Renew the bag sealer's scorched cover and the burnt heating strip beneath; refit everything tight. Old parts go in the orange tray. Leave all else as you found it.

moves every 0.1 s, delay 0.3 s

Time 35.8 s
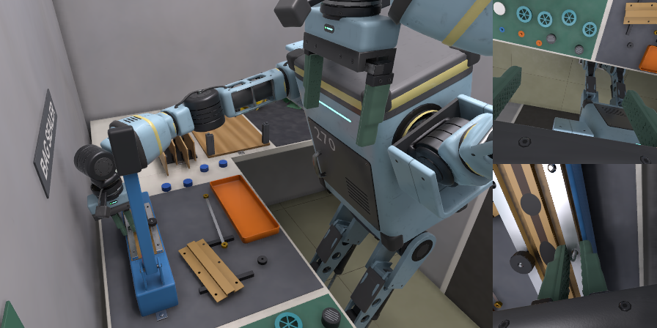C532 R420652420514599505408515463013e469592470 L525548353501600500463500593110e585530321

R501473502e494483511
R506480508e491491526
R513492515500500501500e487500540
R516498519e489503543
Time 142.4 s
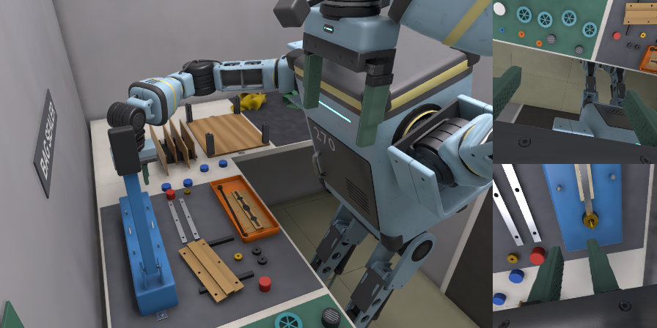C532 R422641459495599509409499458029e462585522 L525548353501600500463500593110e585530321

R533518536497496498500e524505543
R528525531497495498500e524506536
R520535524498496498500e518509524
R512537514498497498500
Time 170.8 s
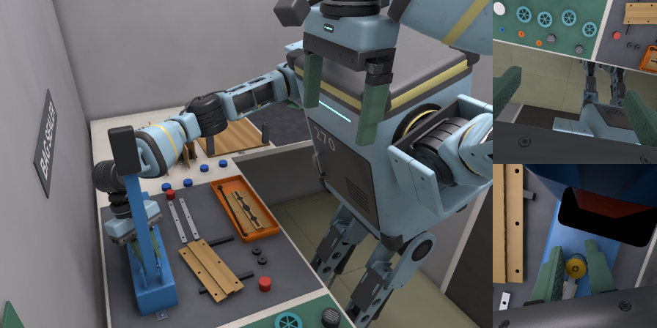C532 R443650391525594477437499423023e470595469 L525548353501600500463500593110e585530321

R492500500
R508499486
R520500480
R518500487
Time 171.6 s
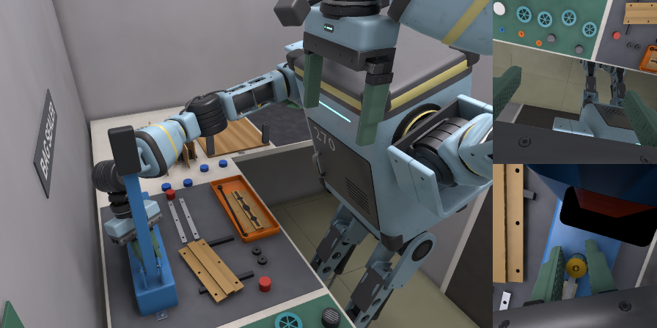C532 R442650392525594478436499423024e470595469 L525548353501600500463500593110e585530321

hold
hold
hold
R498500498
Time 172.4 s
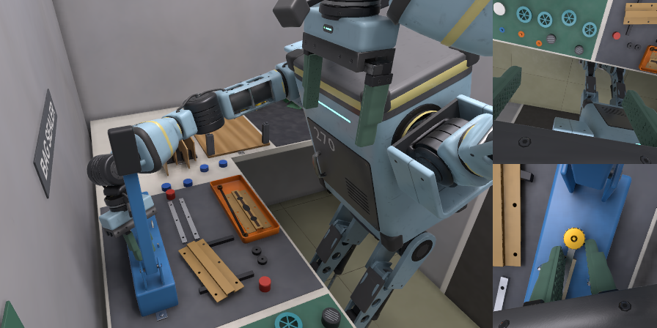C532 R437650397525594477436498423023e469595472 L525548353501600500463500593110e585530321

R509500500
R493500514
R481500520
R481501513
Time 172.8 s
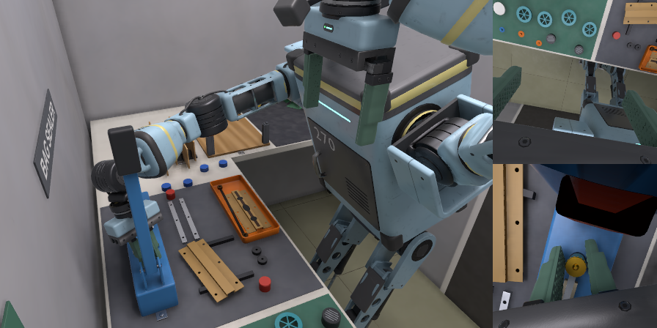C532 R443650392525594477436499423023e470595469 L525548353501600500463500593110e585530321

R491500501
R508499486
R519500480
R517500489
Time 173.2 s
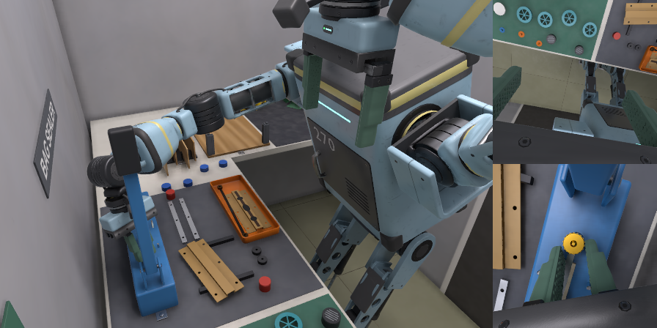C532 R437650397525594477436498423023e469594471 L525548353501600500463500593110e585530321

R507500501
R493501513
R485500516
R485500510
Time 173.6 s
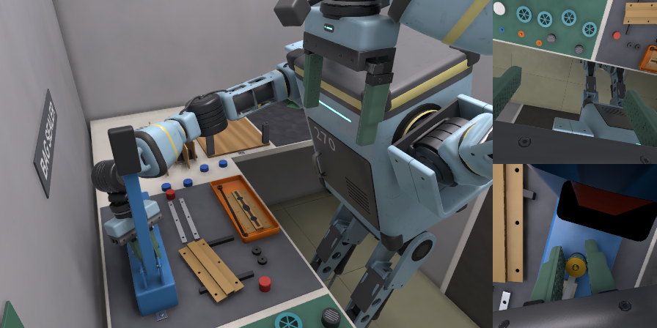C532 R442650392525594478437499423023e470595469 L525548353501600500463500593110e585530321

R492500499
R505499489
R515500484
R515500490
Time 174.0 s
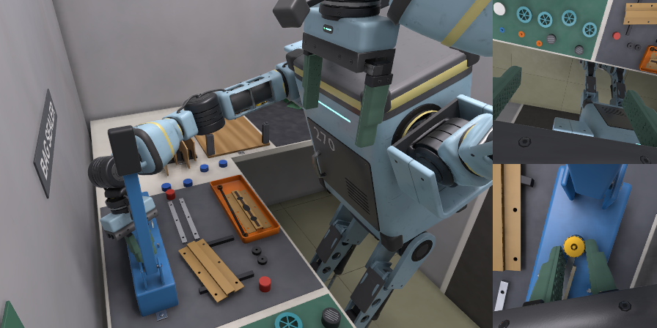C532 R437650396525594477436498423023e469595471 L525548353501600500463500593110e585530321

R508500501
R495500512e494498513
R485500516e496496507
R485500510
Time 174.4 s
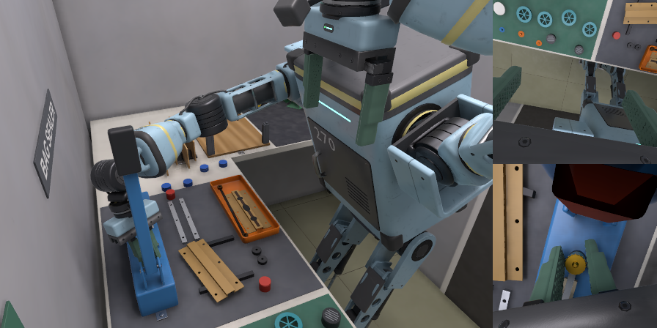C532 R442650392525594477436499423023e470595469 L525548353501600500463500593110e585530321

R492500500
R505499488
R515500484
R515500490
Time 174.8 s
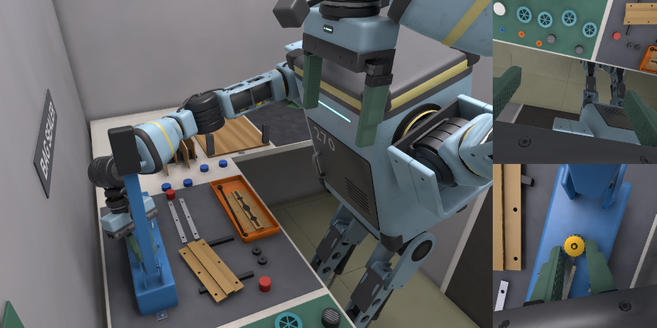C532 R438650396525594477436498423024e469594471 L525548353501600500463500593110e585530321

R508500501
R495501512
R486501516
R490501509
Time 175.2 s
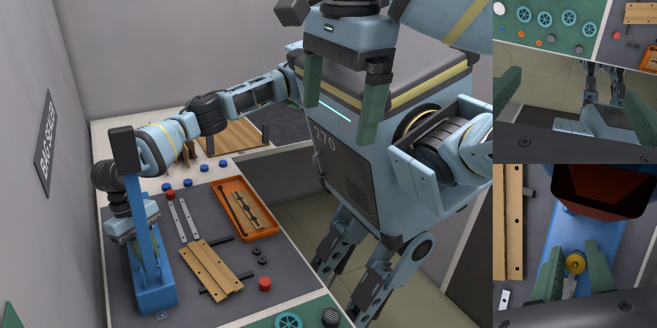C532 R442650392525594477436499423023e470594469 L525548353501600500463500593110e585530321

R500500498
R504500494
hold
hold
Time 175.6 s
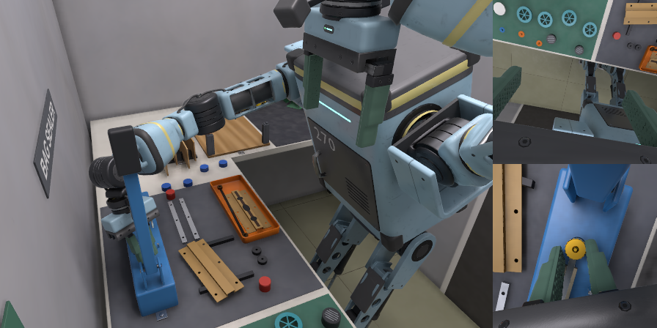C532 R439650395525594477436498423024e469595472 L525548352501600500463500593110e585530321

hold
R500500501500500500477
hold
hold
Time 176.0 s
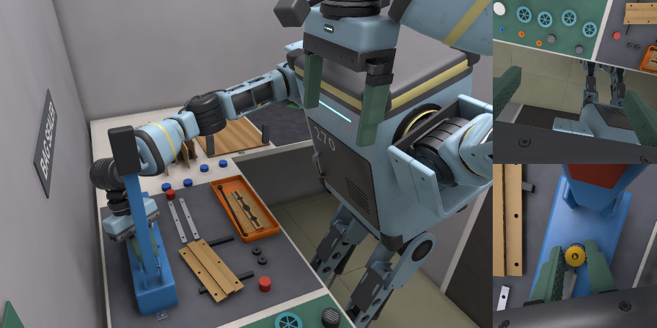C532 R440650394525594477436499423023e470595470 L525548353501600500463500593110e585530321

hold
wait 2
R500500500500508500500
R500500500500516500500
R499500500500520500500e493500518
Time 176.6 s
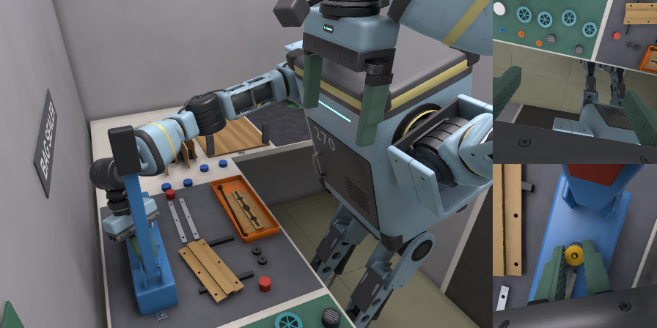C532 R440650394525594477436498423018e469595470 L525548353501600500463500593110e585530321

R499500500500520500500
R499500500500520500500
R499500500500520500500
R499500500500520500500
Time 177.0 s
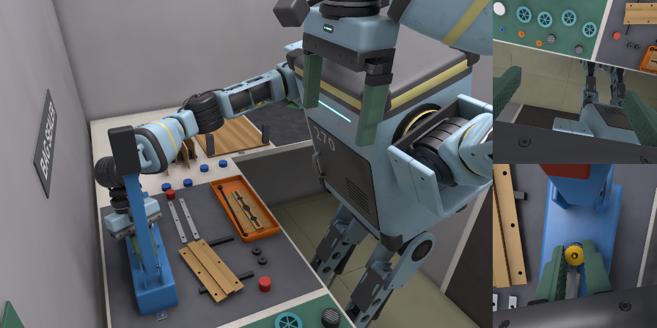C532 R440650394521594473423498436018e467595475 L525548353501600500463500593110e585530321

R499500500500520500500
R499500500500521500500
R499500500500521500500
R499500500500521500500e497496508
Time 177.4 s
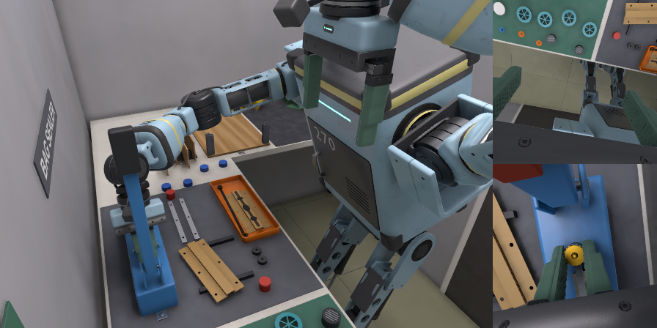C532 R440650394512594468408499461019e465596481 L525548353501600500463500593110e585530321

R499500500500521500500
R499500500500521500500
R499500499499521500500
R499499500500520500500
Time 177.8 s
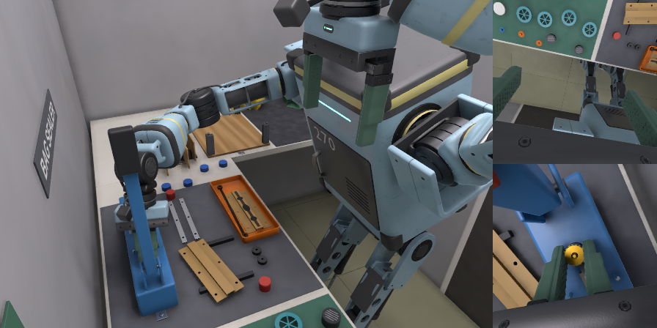C532 R440650394503594465401499489019e464596485 L525548353501600500463500593110e585530321

R499499500500519500500
R499499500500512500500
hold
hold
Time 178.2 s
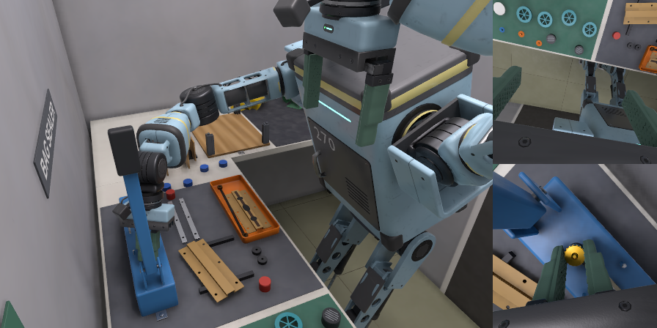C532 R439650394493594466402499518020e464595487 L525548353501600500463500593110e585530321

R499499500500501500510
hold
hold
hold
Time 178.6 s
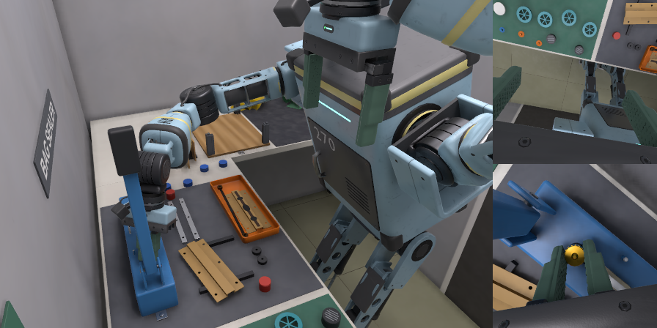C532 R439650394490594467404499528020e464595487 L525548353501600500463500593110e585530321

hold
R501501500
hold
hold
hold
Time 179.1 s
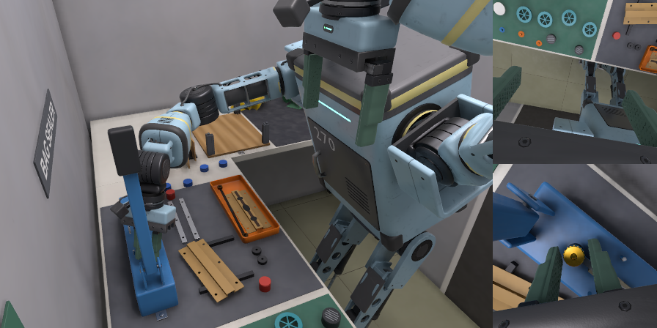C532 R439650394489594467404499529030e464595487 L525548353501600500463500593110e585530321

R500494500
R501486500500499500500
R505477500500496500500e497486502
R513474499501492500513e497484503
R530485498501489500500e498492503
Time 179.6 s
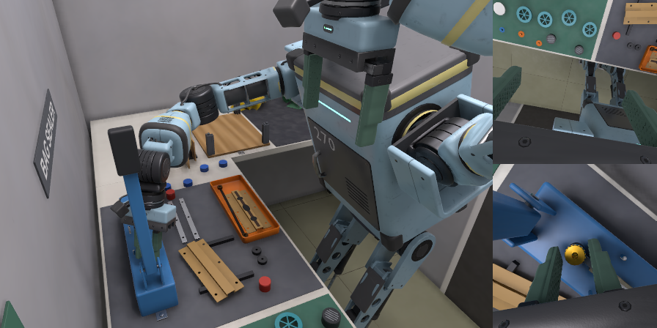C532 R439648394489594467404499529030e464595487 L525548353501600500463500593110e585530321

R546499497501488500500e499501503
R552507497501488499500e500504501
R553508497501488499500
R552508497500487500500
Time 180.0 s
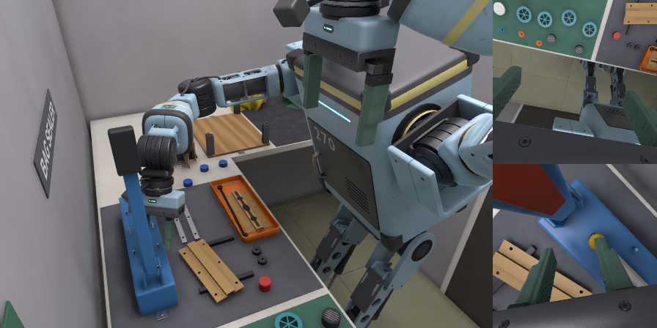C532 R449641394493594467401499516043e462590488 L525548353501600500463500593110e585530321

R552508497500487499500
R553508497500488499500
R553508497500488500500e504505488
R552509497500488499500e505504486
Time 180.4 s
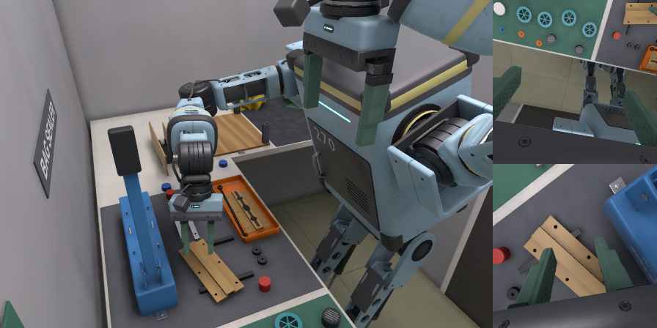C532 R470644393499594467400499499043e463592488 L525548353501600500463500593110e585530321

R550510497500487499500
R542519498499487499500
R530527498499488499500
R516524499499491500500
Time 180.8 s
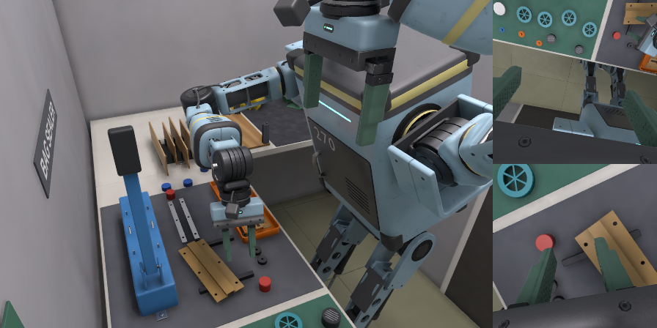C532 R496649392507594468402500478043e465595483 L525548353501600500463500593110e585530321

R506517500499495500500
R501508500
hold
R500500500
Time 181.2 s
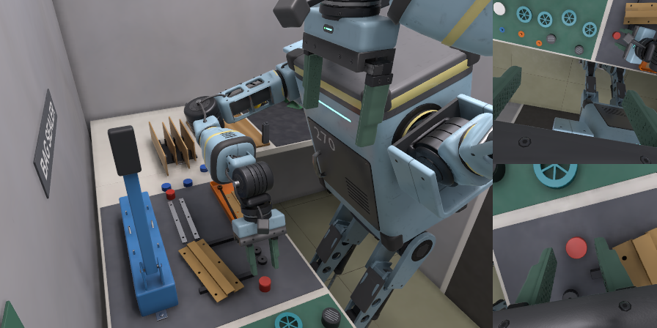C532 R507658392512594468407500463043e468601479 L525548353501600500463500593110e585530321

R500500500
R500501500
R500507500
R500514500
R501520500
R501523500
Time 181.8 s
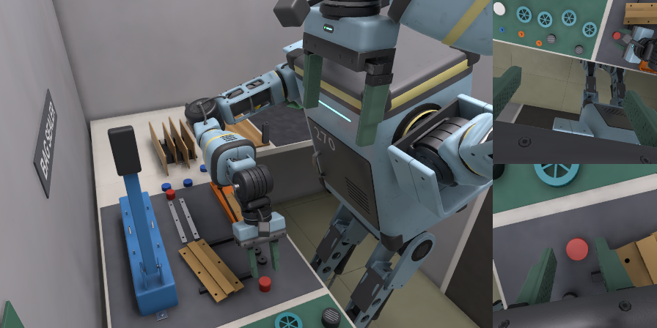C532 R507660392513594468407500462043e468603479 L525548353501600500463500593110e585530321

R500521500
R500516501e502505499
R500508501
R500502500
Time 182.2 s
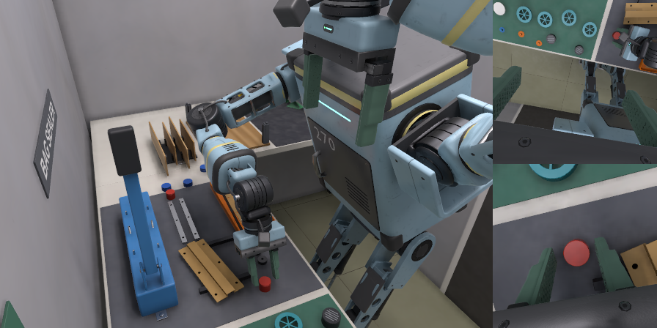C532 R507667392513594468407500463043e469607479 L525548353501600500463500593110e585530321

hold
R500500500501500500460
R500500500501500500460
R500500500500500500465
